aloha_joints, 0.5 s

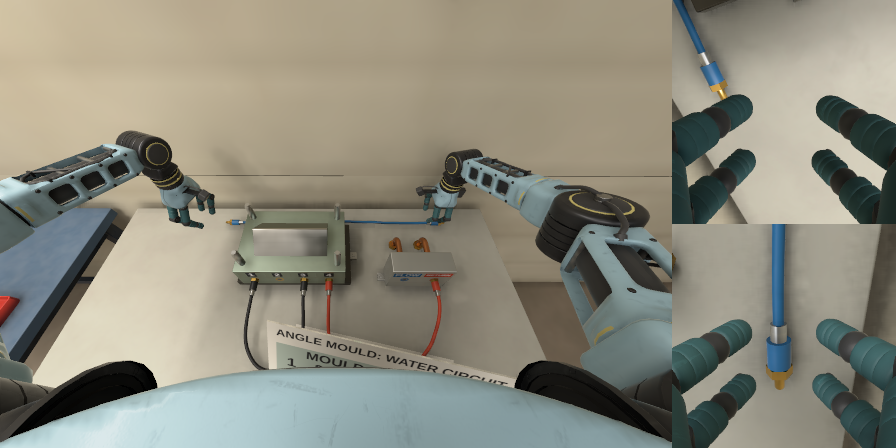R joints 72 34 -98 46 92 -66 13, 583 -330 909, 0 0 -100, 100 0 0, 35, tips 19 -25 131, 19 26 131, -19 26 131, -19 -26 131. L joints 80 64 -93 85 87 -78 2, 500 384 1011, -2 -1 -100, -95 33 1, 35, tips 19 25 131, 19 -25 131, -19 -26 131, -19 25 131. Torso joints 839. Base. Head 0 56. Camera 126 1 1527, 56 0 -83, 0 -100 0
[1.397, 1.111, -1.627, 1.481, 1.525, -1.361, 0.043, 0.31, 0.019, 0.025, 0.131, 0.019, -0.025, 0.131, -0.019, -0.026, 0.131, -0.019, 0.025, 0.131, 1.260, 0.589, -1.711, 0.799, 1.601, -1.160, 0.223, 0.31, 0.019, -0.025, 0.131, 0.019, 0.026, 0.131, -0.019, 0.026, 0.131, -0.019, -0.026, 0.131, 0.839, 0.000, 0.000, 0.000, 0.000, 0.976]

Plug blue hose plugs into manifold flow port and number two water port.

[1.295, 0.692, -1.646, 0.926, 1.554, -1.241, 0.218, 0.31, 0.019, 0.025, 0.131, 0.019, -0.026, 0.131, -0.019, -0.026, 0.131, -0.019, 0.025, 0.131, 1.261, 0.593, -1.712, 0.805, 1.600, -1.160, 0.225, 0.32, 0.019, -0.025, 0.131, 0.019, 0.026, 0.131, -0.019, 0.025, 0.131, -0.019, -0.026, 0.131, 0.840, 0.000, 0.000, 0.000, -0.001, 0.974]
